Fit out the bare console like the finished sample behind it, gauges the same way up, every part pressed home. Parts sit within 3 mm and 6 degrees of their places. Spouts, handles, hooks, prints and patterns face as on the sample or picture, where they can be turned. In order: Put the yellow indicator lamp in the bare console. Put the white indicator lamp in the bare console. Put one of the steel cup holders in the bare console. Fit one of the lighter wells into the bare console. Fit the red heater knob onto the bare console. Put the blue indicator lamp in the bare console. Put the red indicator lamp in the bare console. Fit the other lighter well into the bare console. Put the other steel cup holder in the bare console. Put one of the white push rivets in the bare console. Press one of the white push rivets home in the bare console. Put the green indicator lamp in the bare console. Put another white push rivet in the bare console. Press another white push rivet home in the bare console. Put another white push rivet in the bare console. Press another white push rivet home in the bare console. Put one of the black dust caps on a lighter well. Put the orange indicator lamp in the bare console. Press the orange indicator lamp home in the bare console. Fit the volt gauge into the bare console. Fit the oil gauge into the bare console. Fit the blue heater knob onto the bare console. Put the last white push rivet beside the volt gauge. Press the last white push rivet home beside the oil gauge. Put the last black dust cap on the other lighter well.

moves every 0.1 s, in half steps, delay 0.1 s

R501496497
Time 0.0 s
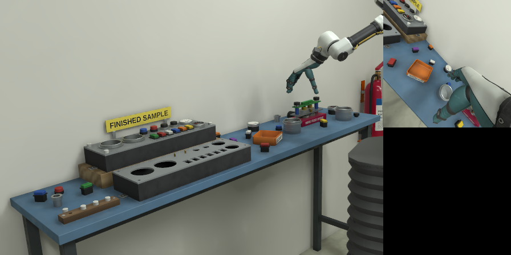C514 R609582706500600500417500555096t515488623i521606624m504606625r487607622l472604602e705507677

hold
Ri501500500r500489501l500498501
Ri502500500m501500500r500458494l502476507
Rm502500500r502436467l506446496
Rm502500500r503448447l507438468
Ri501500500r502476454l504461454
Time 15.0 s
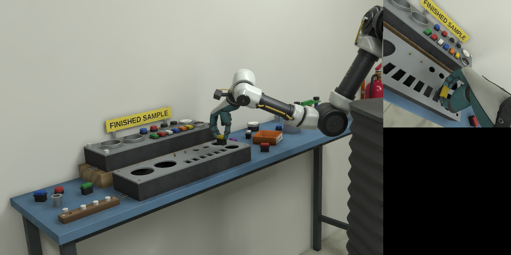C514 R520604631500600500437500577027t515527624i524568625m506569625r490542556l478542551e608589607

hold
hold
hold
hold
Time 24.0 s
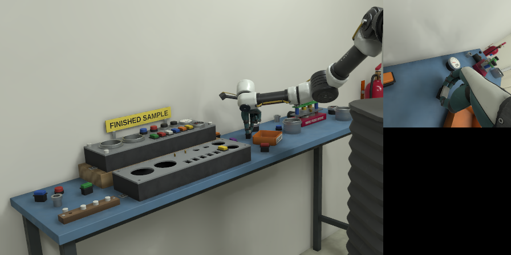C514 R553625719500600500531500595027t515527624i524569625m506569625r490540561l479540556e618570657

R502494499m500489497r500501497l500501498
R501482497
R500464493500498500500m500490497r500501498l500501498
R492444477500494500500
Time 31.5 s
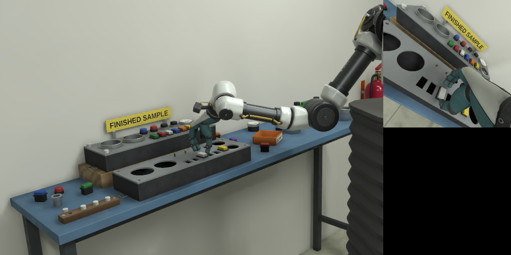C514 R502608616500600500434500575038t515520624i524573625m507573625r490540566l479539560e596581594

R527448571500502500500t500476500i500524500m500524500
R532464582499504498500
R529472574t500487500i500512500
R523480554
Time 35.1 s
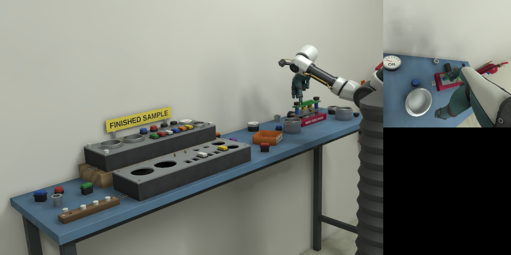C514 R612596740500600500500500600085t515497624i524597625m507597625r490540566l479539560e662582663

hold
hold
hold
R512498504
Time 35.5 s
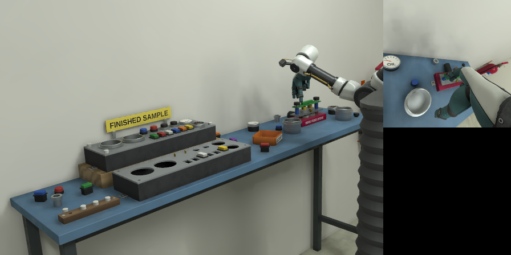C514 R613596741500600500500500600085t515497624i524597625m507597625r490540566l479539560e663582663

R528500513
R551504527500502500500
R570508538
R580510543500502500500
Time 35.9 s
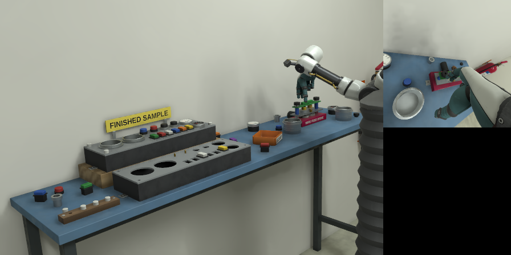C514 R623598747500600500501500600085t515497624i524597625m507597625r490540566l479539560e673582669

R585510547500504500500
R588510548
R585510547501504502500
R585510547
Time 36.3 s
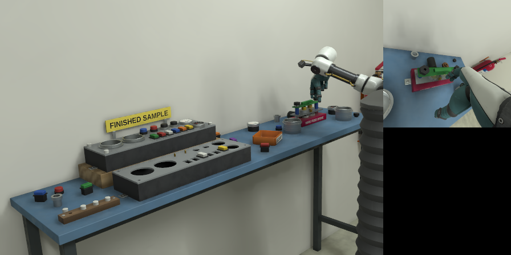C514 R642601758500600500504500600085t515497624i524597625m507597625r490540566l479539560e694579677

R585508547502502499500
R585510547502502499500
R585512547500504500500
R585516547
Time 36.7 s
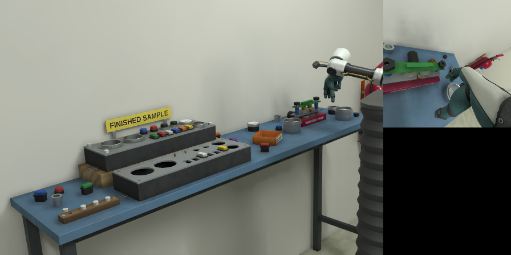C514 R661604769500600500506500600085t515497624i524597625m507597625r490540566l479539560e712569683

R579520544500502500500
R563524535
R548524526502502499500
R529520515
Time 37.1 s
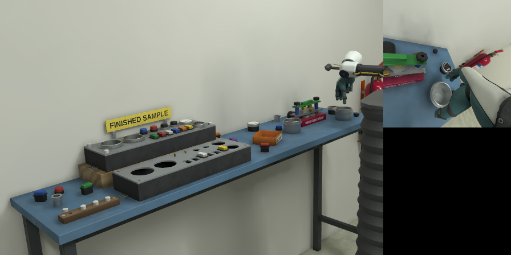C514 R675610778500600499507501600085t515497624i524597625m507597625r490540566l479539560e720563686

R513516506
hold
hold
hold
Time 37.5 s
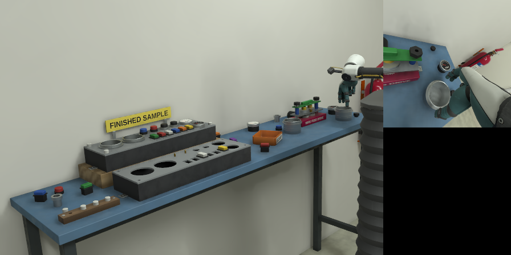C514 R677612779500600500507500600085t515497624i524597625m507597625r490540566l479539560e720564685

hold
hold
R497496499
hold
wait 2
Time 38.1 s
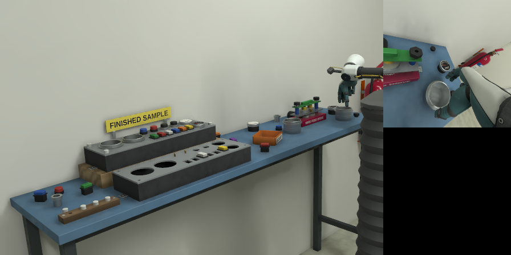C514 R677612779500600500507500600085t515497624i524597625m507597625r490540566l479539560e719564685

R498504497
R498512497
R498520497
R499522498
R499516498
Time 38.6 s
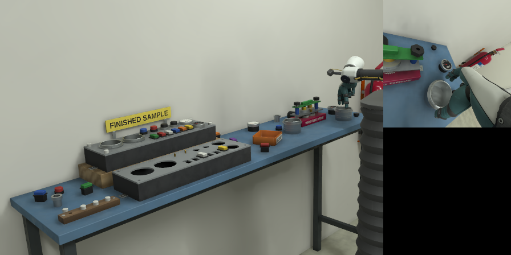C514 R677616779500600500507500600085t515497624i524597625m507597625r490540566l479539560e717567684

R499510498
hold
hold
Rt500506500i500494500m500493500
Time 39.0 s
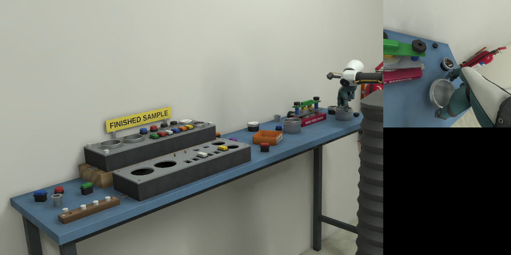C514 R676619779500600500507500600085t515497624i524597625m507597625r490540566l479539560e716568684

R501496497t500512500i500488500m500487500
R501498497t500512500m500487500
Rt500503500i500499500m500499500
Rt501519500i499495501m499494500r500501498l500500498
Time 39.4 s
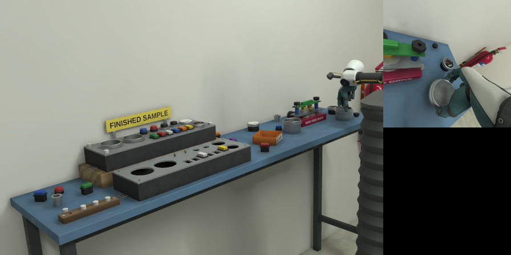C514 R677619779500600500507500600071t515503624i524589625m507589625r490540566l479539560e716568684

Rt502535496i498487500m499487498r500500497
Rt503541494i498481499m499482497l501500497
Rt502539494m500480497r500500497
Rt502541492i499478498m500477496r500500497l501501498
Rl500500498
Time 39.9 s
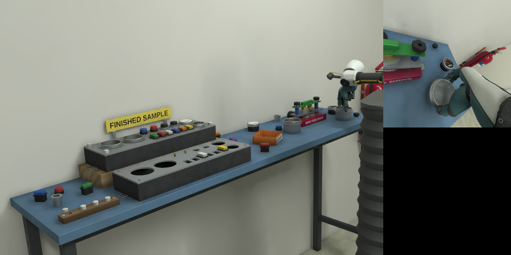C514 R677618779500600500507500600068t515506625i524589626m506590625r490540562l479540556e716568684

Rr500500497l500500498
R498496497
R498484497r500501497l500501498
R495466492500502500500
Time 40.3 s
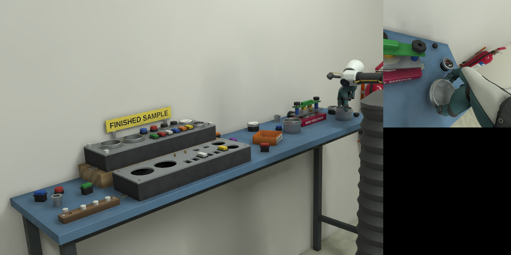C514 R676618779500600500507500600068t514506625i524588626m506590625r490540559l479540554e716567684

R484444475500506500500
R469430456500508500500r500501498l500501498
R459426441500510500500
R455432434500510500500
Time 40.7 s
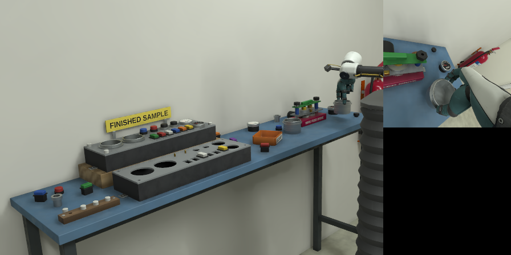C514 R671605771500600500513500599068t514506625i524588626m506590625r490541557l478541552e721564685

R459446441500510500500r500501499
R464456452498508501500
R474470467498506501500
R484480479
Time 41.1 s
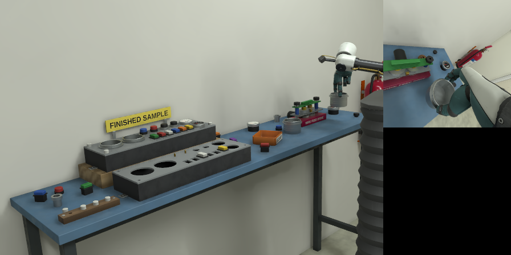C514 R663596760500600500519500598068t514506625i524588626m506590625r490542556l478542551e719566684

R493488490
hold
hold
hold
Rt504541491i497479498r499501500 B500501500
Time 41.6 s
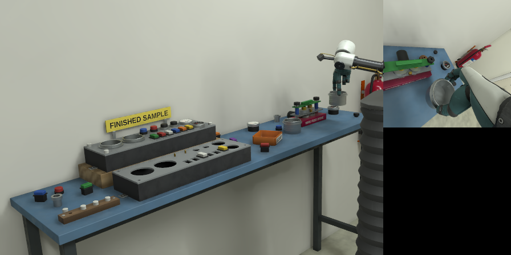C514 R663595759500600500519500598068t514506625i524588626m506590625r490542556l478542551e719566684

B501504500
R498496497 B503509500
B505515500
Rt504538493i498480499m501478496 B507520500
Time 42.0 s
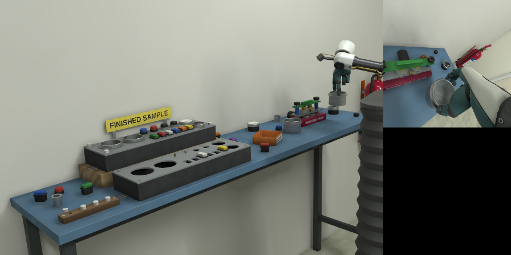C514 R661595758499600500519500598068t515506624i523589626m505590625r490543556l478542551e716566681

Rt503535495i498482499m501480497 B508525500
Rt503532496i498484499m501482497 B509529500
Rt502530496m501483497 B510534500
Rt502529496i498485499m501484497 B512538500
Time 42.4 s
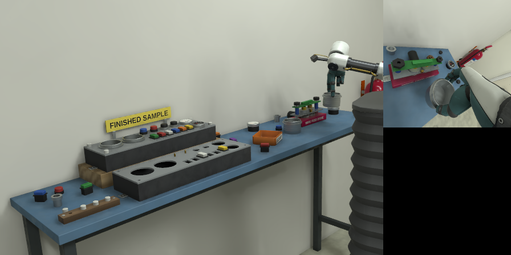C514 R651595750500600500519500598068t515506625i524589626m506589625r490543556l478542551e705566673

Rt502531496i498484499m501483497 B514542500
Rt502533495i498483499m500482496 B515545500
Rt502534495 B516550500
B516552500
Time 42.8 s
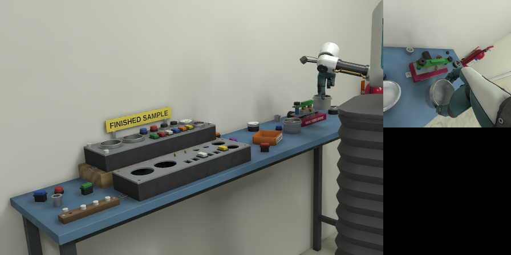C514 R635595738500600500519500598068t515506624i524589625m506589625r490543556l478542551e689566661

Rm501481497 B517555500
B518559501
B520562501
B521564500
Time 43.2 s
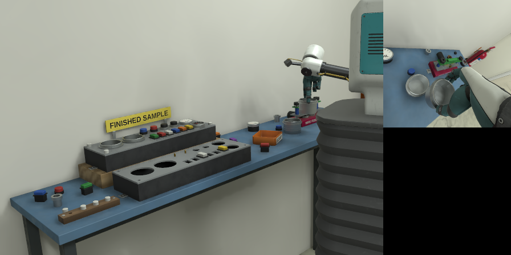C514 R614595722500600500519500598068t515506624i523589625m506590625r490543556l478542551e667566644

B521566500
Rt501533495 B521567500
B522569500
B522569500
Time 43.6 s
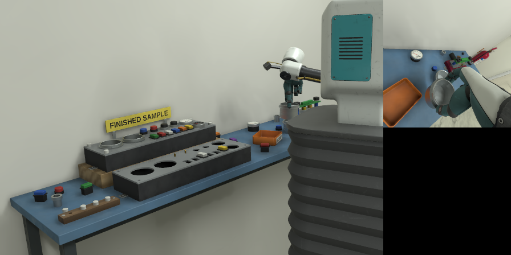C514 R590595703500600500519500598068t515506624i524589625m506590625r490543556l478542551e643566625

B522571500
B522570500
B522570500
B522569500
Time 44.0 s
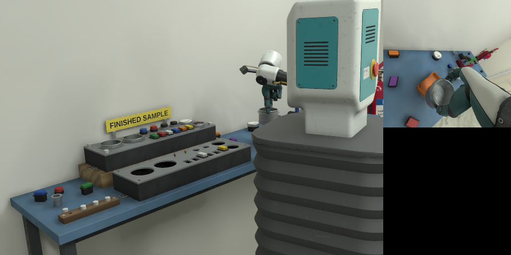C514 R564595683500600500519500598068t514506624i524589625m506590625r490543556l478542551e617566605

B521568500
B521567500
B521566500
B520563501
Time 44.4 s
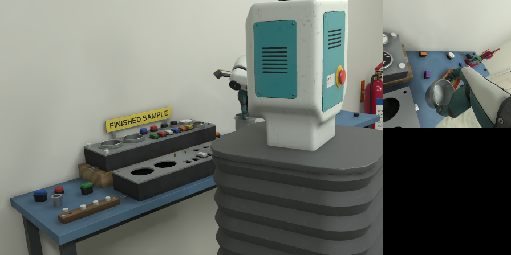C514 R539595663500600500519500598068t514506624i524589625m506590625r490543556l478542551e593566586

B520562501
B519559500
B517555500
B517553500
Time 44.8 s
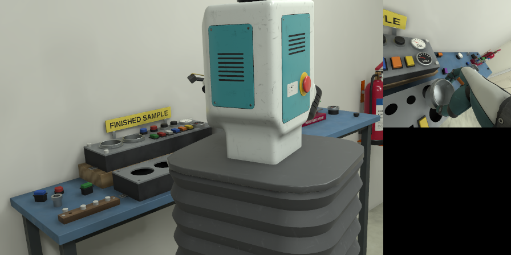C514 R516595646500600500519500598068t514506624i524589625m506590625r490543556l478542551e570566569

B516549500
B514546500
B513543500
B512538500
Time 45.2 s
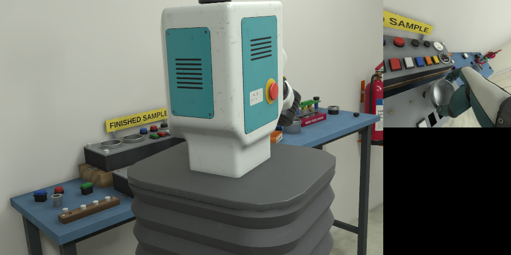C514 R499595632500600500519500598068t514506624i524589625m506590625r490543556l478542551e553566555

B511533500
B509529500
B508524500
B506519500
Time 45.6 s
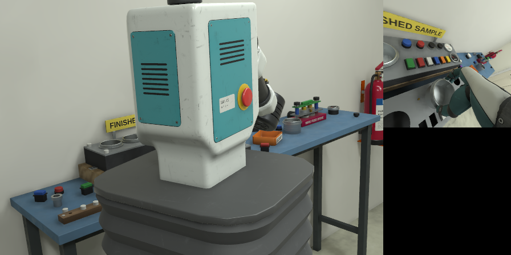C514 R487595623500600500519500598068t514506624i524589625m506590625r490543556l478542551e542566547

B504515500
B503510500
B502505500
hold
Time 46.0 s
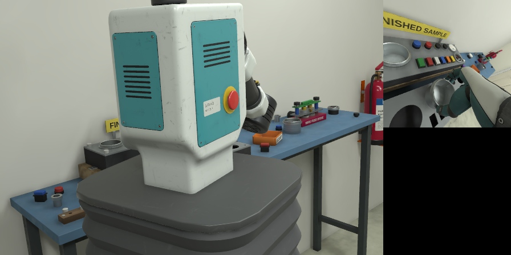C514 R482595619500600500519500598068t514506624i524589625m506590625r490543556l478542551e539566544

hold
hold
hold
hold
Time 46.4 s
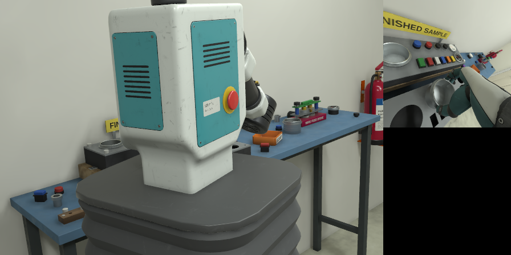C514 R482595619500600500519500598068t514506624i524589625m506590625r490543556l478542551e539566544

hold
hold
hold
R498496497
